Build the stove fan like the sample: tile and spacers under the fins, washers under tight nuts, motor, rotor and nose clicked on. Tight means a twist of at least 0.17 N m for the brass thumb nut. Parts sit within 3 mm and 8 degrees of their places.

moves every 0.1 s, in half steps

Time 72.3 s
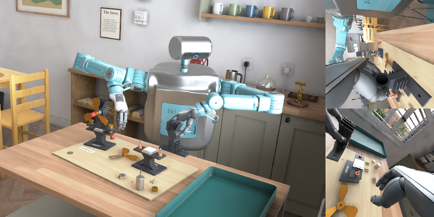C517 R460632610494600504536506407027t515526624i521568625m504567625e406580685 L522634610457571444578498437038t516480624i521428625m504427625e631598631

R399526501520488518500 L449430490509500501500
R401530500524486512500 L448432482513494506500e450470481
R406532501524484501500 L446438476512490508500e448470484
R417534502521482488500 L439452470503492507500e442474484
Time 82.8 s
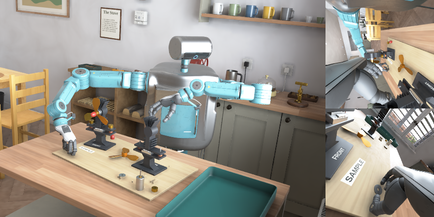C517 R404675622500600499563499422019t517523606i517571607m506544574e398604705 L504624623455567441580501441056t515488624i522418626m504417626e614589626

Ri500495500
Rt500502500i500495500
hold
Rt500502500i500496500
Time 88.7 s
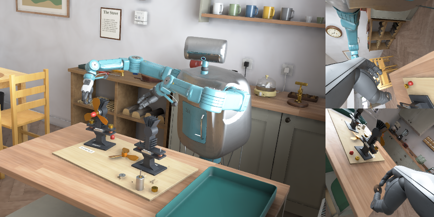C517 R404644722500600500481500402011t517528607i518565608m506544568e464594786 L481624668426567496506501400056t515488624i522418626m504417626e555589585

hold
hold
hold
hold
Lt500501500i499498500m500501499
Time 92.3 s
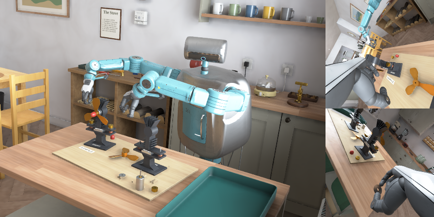C517 R404644723500600500481500402011t517528607i518565608m506544568e464594786 L466623615474596490557507418023t516480607i517428607m506457574e558590583

L492526391513476478500t501500499i500499501
L497532394513474480500i500499500
L500538395513474480500
L500546397512476482500t500499500
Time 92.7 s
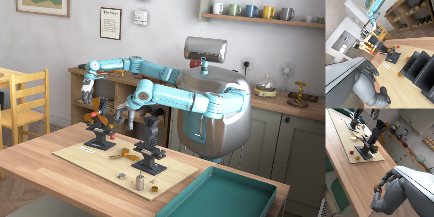C517 R404644723500600500481500402011t517528607i518565608m506544568e464594786 L466630594490599498571506430023t517479607i517427607m506456574e556594583

L502552402509476486500
L508564411505474491500
L511576423500472496500e512528491
L513586441497470499500e529530480
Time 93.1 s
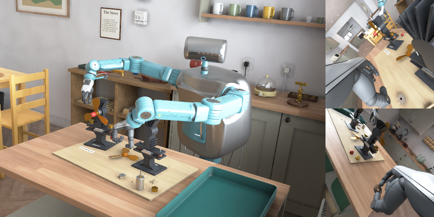C517 R404644723500600500481500402011t517528607i518565608m506544568e464594786 L468645576496600500584504445022t517479607i517427607m506456574e555600584

L513588463496472500500
L512582480497476499500
L505566491500478496500
L503548497502484495500
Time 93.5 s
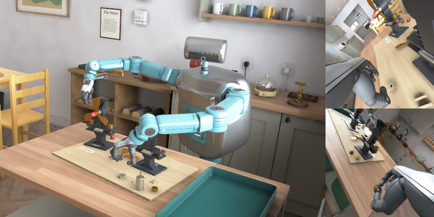C517 R404644723500600500481500402011t517528607i518565608m506544568e464594786 L470661572498600499592501460022t517479607i517427607m506456574e560607580

L499532498502490495500
L500516500501494497500
hold
hold
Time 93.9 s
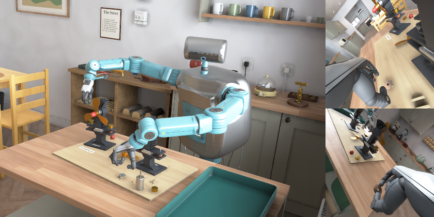C517 R404644723500600500481500402011t517528607i518565608m506544568e464594786 L471664572500600500593500464022t517479607i517427607m506456574e560608581

hold
hold
L498516501
L496532501502500499500
L496538501
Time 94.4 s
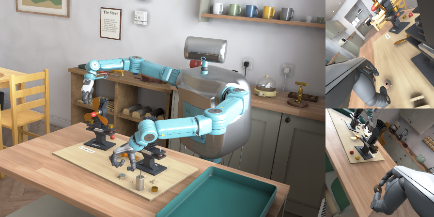C517 R404644723500600500481500402011t517528607i518565608m506544568e464594786 L470667572500600500593500464022t517479607i517427607m506456574e559610581

L498534501
L500526500
L501522502
hold
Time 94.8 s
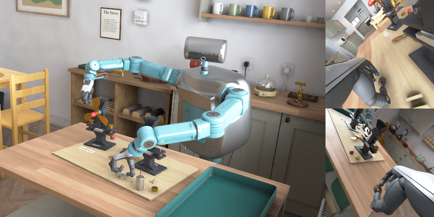C517 R404644723500600500481500402011t517528607i518565608m506544568e464594786 L470673573500600501593500464022t517479607i517427607m506456574e558613582

L500504500
hold
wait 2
Lt500495500i500505500
hold
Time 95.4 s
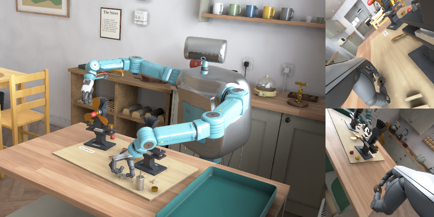C517 R404644723500600500481500402011t517528607i518565608m506544568e464594786 L470673573500600500593500464019t517477607i517430607m506456574e558614582

Li500505501
Li500505501
Li501505500
Lt501498500i501506500
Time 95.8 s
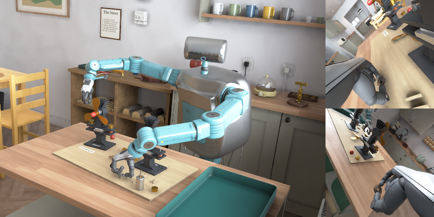C517 R404644723500600500481500402011t517528607i518565608m506544568e464594786 L470673573500600500593500464013t517474607i518436608m506456574e558614582

Lt501497500i501506500
Lt500499500i500501500
L500502500t500498499i500502498m500500499
Lt500497498i501504497m500500497
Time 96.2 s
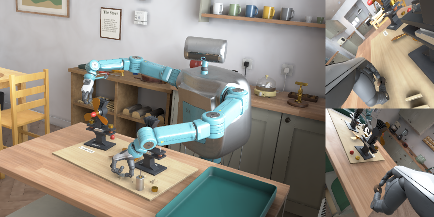C517 R404644723500600500481500402011t517528607i518565608m506544568e464594786 L470673573500600500593500464012t517473607i518436608m506456574e558614582

hold
Lm500500497
L500498500m500500497
L500496500m500500497
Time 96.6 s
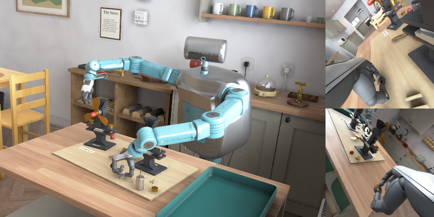C517 R404644723500600500481500402011t517528607i518565608m506544568e464594786 L470673573500600500593500464012t518473607i518436608m506456569e558614582

L500490500
L500484500m500500497e503484497
L500478500
L500476500
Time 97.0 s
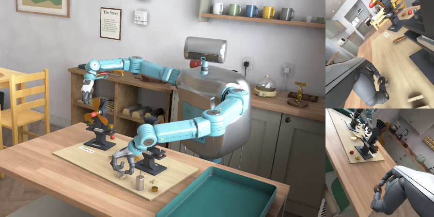C517 R404644723500600500481500402011t517528607i518565608m506544568e464594786 L470670573500600500593500464012t518473607i518436608m506456566e559611582

L500478500m500499498
L500480500
L500484500
L500490500
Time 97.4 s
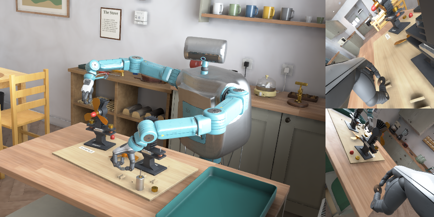C517 R404644723500600500481500402011t517528607i518565608m506544568e464594786 L470666573500600500593500464012t518473607i518436608m506455565e559609581

L500494500
hold
hold
hold
L506482487501492502500
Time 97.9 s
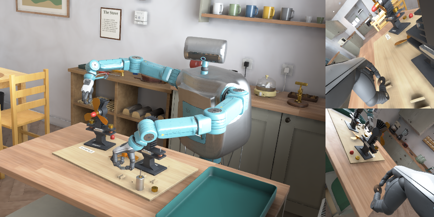C517 R404644723500600500481500402011t517528607i518565608m506544568e464594786 L470665573500600500593500464012t518473607i518436608m506455565e559609581

L515460473500484504500
L526442462501476508500
L535438458502470510500
L543438457503466514500e579464471
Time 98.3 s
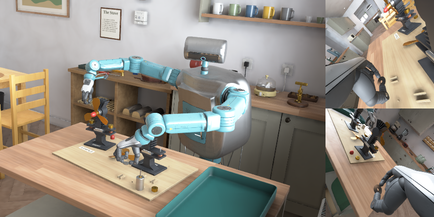C517 R404644723500600500481500402011t517528607i518565608m506544568e464594786 L475655566495600500598505479012t518473607i518436608m506455565e569604576

L552442462504466516500
L566456472510466513500
L577472483516468507500
L585484497522468500500
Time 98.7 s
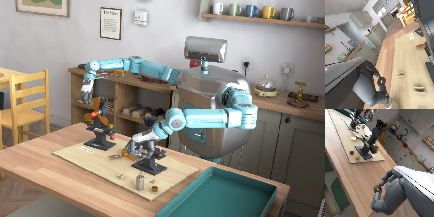C517 R404644723500600500481500402011t517528607i518565608m506544568e464594786 L488645560485599504599514504012t518473607i518436608m506455565e589599572

L589494512524470495500
L584498534522470491500
L574498551519470488500
L552490572510468487500
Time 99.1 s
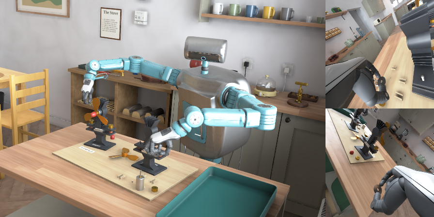C517 R404644723500600500481500402011t517528607i518565608m506544568e464594786 L505644566488598516596507528012t518473607i518436608m506455565e606598572

L531486585500468485500e519476503
L512486585495466487500
L502492577491468488500
L497502557493472492500
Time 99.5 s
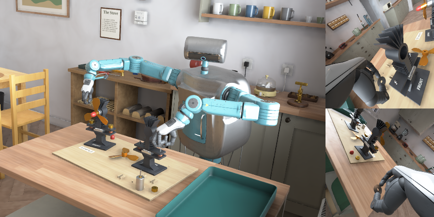C517 R404644723500600500481500402011t517528607i518565608m506544568e464594786 L509642583493599511587500549012t518473607i518436608m506455565e606594573

L494510539494476496500
L494520524497480497500
L496522512499486498500
L500514504
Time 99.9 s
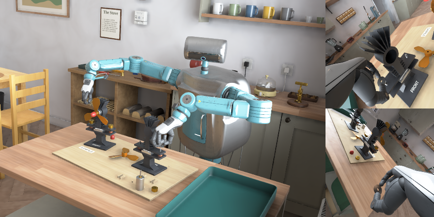C517 R404644723500600500481500402011t517528607i518565608m506544568e464594786 L508645589495600507579500561012t518473607i518436608m506455565e599593572

L500504500500498500500
hold
L500500500
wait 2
L498506501
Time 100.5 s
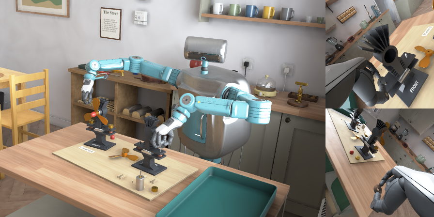C517 R404644723500600500481500402011t517528607i518565608m506544568e464594786 L508646589494600506578500562012t518473607i518436608m506455565e598593572

L496510501
L497514503
L500514500
L500516500
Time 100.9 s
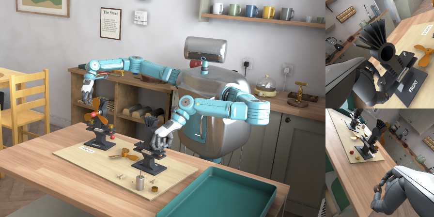C517 R404644723500600500481500402011t517528607i518565608m506544568e464594786 L508649589494600506578500562012t518473607i518436608m506455565e598594572

L500520500
hold
hold
L500500500
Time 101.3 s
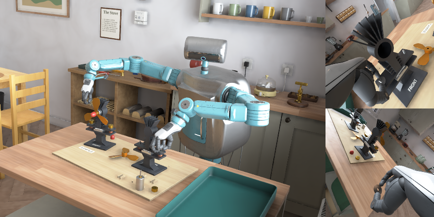C517 R404644723500600500481500402011t517528607i518565608m506544568e464594786 L508651589495600507578500562012t518473607i518436608m506455565e597595572

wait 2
Lt499499499i500502499
Lt500500501i500501500
Lt500501500i500499500
Lt500502500i500498500
Lt500503500i500496500m500500501
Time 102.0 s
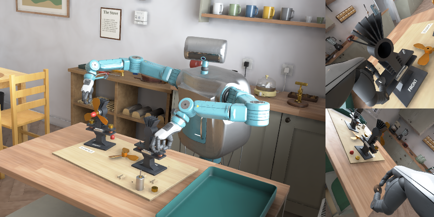C517 R404644723500600500481500402011t517528607i518565608m506544568e464594786 L508651589494600507578500562013t517473607i518435608m506455565e597595572

Lt499507500i499492499m500501505
Lt499504499m500500506
Lm500500506
Li499499500m500500505
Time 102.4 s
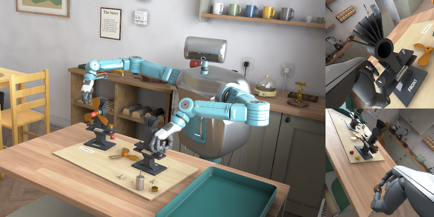C517 R404644723500600500481500402011t517528607i518565608m506544568e464594786 L508651589494600507578500562022t517479606i517428608m506456571e597595572

hold
R509500490 L502490499
R523500472500502500500 L502472499
R540500450 L502458493502502499500
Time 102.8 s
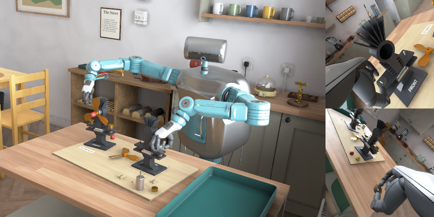C517 R406644720500600500481500402011t517528607i518565608m506544568e465594787 L508648589494600506578500562022t517479606i517428608m506456574e598595572

R555500431503502501500 L500454485505504502500
R565502421507500502500 L498472468508508503500
R571502414510496503500e489478477 L497502448509510505500e530504501
R575502412511494506500e486470465 L492528426511512506500
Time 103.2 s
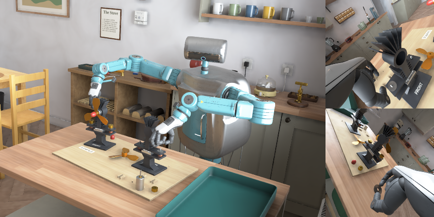C517 R419644705498600505481504402011t517528607i518565608m506544568e464591784 L508643583493599512581499558022t517479606i517428608m506456574e603594572

R575502412512494508500i500496498e484462455 L490542409512514508500
R579506415514494508500m500500499 L492544402514514509500
R582508418516494509500 L493536400514516509500
R585508421516496509500t501502499m500501498 L494526408513516510500
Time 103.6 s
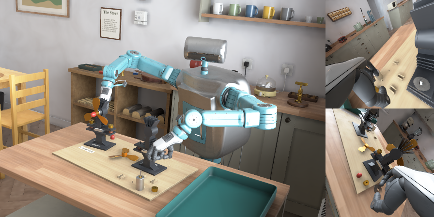C517 R435645688491598515485513402012t517528607i517565608m506544567e460584773 L506651564489597523587498549022t517479606i517428608m506456574e605598572

R586506423514500508500m500501498e489456416 L493522421510514509500
R583504420509506505500t500502499e493458406 L495518438509510507500
R575502417503510503500i501496498m500500499e499462404 L495514455506508504500
R568498411498514501500 L497508471503506503500
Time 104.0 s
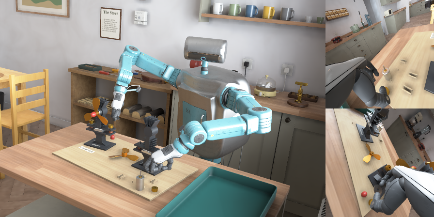C517 R452646671487597523481520404012t518527607i518565608m506545565e458575753 L505655550486594531591500542022t517479606i517428608m506456574e600602572

R560492408493518498500
R557490405490518495500
R553488404487518494500e517488412
R547488402486518492500e523488411 L500500500
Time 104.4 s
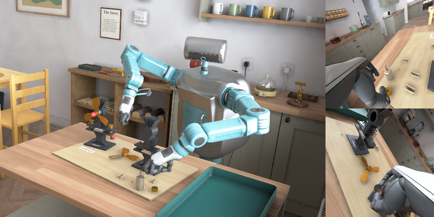C517 R465645651492598518469515406012t517527607i518565608m506545565e461572734 L504655549486594531591500541022t517479606i517428608m506456574e599603572

R545486401486518492500
R545488401484518493500
R544490399484520491500
R542492400484520491500e534510422
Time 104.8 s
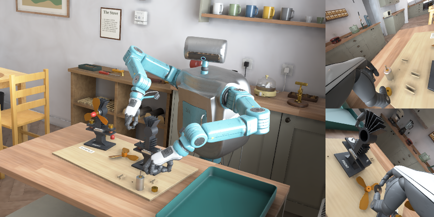C517 R474642630500600509457508410012t517527607i518565608m506545565e467572716 L504655549486594531591500541022t517479606i517428608m506456574e599603572

R540496405484520491500e537512425
R535500415484518493500e536514434
R529510426487516494500e529526442
R521516444490514495500e516536459
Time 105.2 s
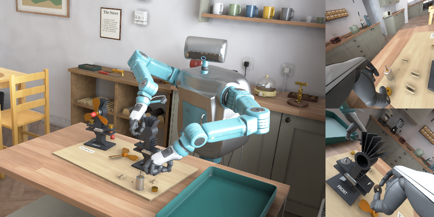C517 R482642612506600499446502416012t517527607i518565608m506545565e474576702 L504655549486594531591500541022t517479606i517428608m506456574e599603572

R514522464492512497500e503542475
R505516481495508498500t500501499i500497499e497532488
Rm500500501e499514496
R500504500m500499502
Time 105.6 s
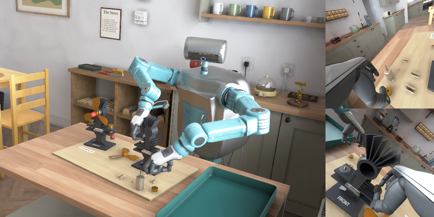C517 R485646606508600495441501419012t517527607i518565608m506545565e475582698 L505655549486594531591500541022t517479606i517428608m506456574e599603572

hold
Rm500500502
hold
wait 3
R499500498
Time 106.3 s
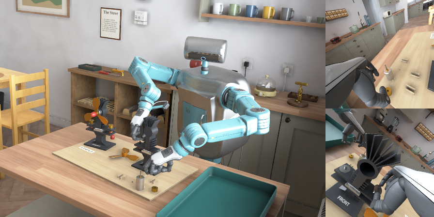C517 R485646606508600495441500419012t517527607i517565608m506544568e475582698 L504655549486594531591500541022t517479606i517428608m506456574e599603572

hold
hold
hold
R501504502
R501510502e494516500
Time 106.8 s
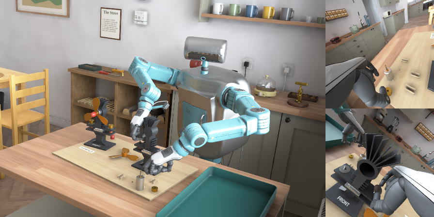C517 R485646606508600495441500419012t517527607i517565608m506544568e475582698 L504655549486594531591500541022t517479606i517428608m506456574e599603572

R498512501e490524502
R498514501e492522501
R500516500e494522500
R502518499e496520500
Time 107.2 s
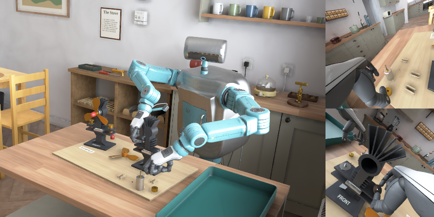C517 R484649607508600495441500419011t517528607i518564608m506544568e473587698 L504655549486594531591500541022t517479606i517428608m506456574e599603572

R502514499e497514499
Re499506498
hold
R500500500
hold
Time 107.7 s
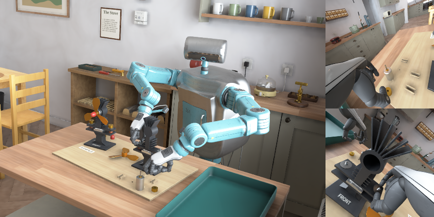C517 R484651606508600495441500419011t517528607i518564608m506544568e473589698 L504655549486594531591500541022t517479606i517428608m506456574e599603572

Ri500499500
Rt499500500i500500501
Rt500499500i500501500
Rt500498500i500502499
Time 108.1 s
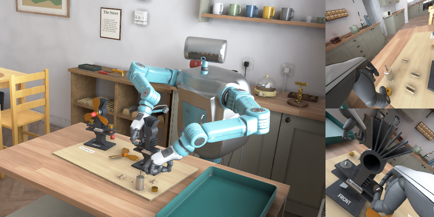C517 R484651606508600495441500419012t517527607i518564608m506544568e473589698 L505655549486594531591500541022t517479606i517428608m506456574e599603572

Rt500496500i499505499m500500501
Rt500495500i499507500m500499504
Rm500499505
Rm500500504
